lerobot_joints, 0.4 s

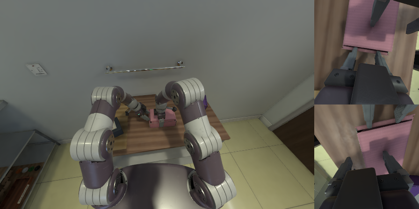R joints -23 46 -8 105 -1 34 -73, 462 -23 97, 4 1 -100, 99 11 4, 94. L joints 0 33 34 77 48 44 -122, 507 75 79, 6 -51 -86, -100 -10 -1, 55. Torso joints 679. Base. Head 0 48. Camera 18 1 753, 67 0 -74, 0 -100 0
{"right_j1.pos": -22.6, "right_j2.pos": 45.8, "right_j3.pos": -7.7, "right_j4.pos": 105.5, "right_j5.pos": -0.7, "right_j6.pos": 34.4, "right_j7.pos": -73.2, "right_grip.pos": 100, "left_j1.pos": 0.1, "left_j2.pos": 32.8, "left_j3.pos": 33.9, "left_j4.pos": 76.8, "left_j5.pos": 47.8, "left_j6.pos": 43.8, "left_j7.pos": -121.9, "left_grip.pos": 59, "t1.pos": 679.1, "forward.pos": 0.0, "left.pos": 0.0, "turn_left.pos": 0.0, "pan.pos": 0.1, "tilt.pos": 48.1}

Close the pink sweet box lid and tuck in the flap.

{"right_j1.pos": -24.0, "right_j2.pos": 41.4, "right_j3.pos": -4.9, "right_j4.pos": 113.4, "right_j5.pos": -0.8, "right_j6.pos": 27.8, "right_j7.pos": -71.7, "right_grip.pos": 100, "left_j1.pos": -0.4, "left_j2.pos": 33.8, "left_j3.pos": 34.2, "left_j4.pos": 76.4, "left_j5.pos": 47.3, "left_j6.pos": 42.6, "left_j7.pos": -121.6, "left_grip.pos": 59, "t1.pos": 678.3, "forward.pos": 0.0, "left.pos": 0.0, "turn_left.pos": 0.0, "pan.pos": 0.1, "tilt.pos": 48.1}
